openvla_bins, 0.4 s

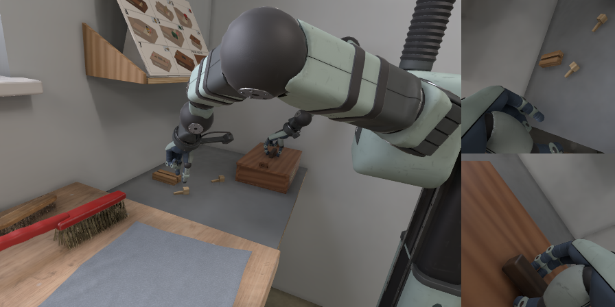R 186 -2 1165, -9 92 38, -91 -23 35, 32, tips 12 17 104, 20 62 105, 5 62 105, -9 34 54. L -129 56 685, -10 94 33, 53 33 -78, 20, tips 13 -17 104, 13 -62 105, 5 -36 62, -8 -34 56. Base. Camera 1259, 10 -94 -32

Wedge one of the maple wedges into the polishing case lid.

124 105 114 128 128 128 102 128 128 128 128 128 128 128 128 128 128 128 128 128 128 128 128 128 128 63 128 128 128 128 128 128 128 128 128 128 128 128 128 128 128
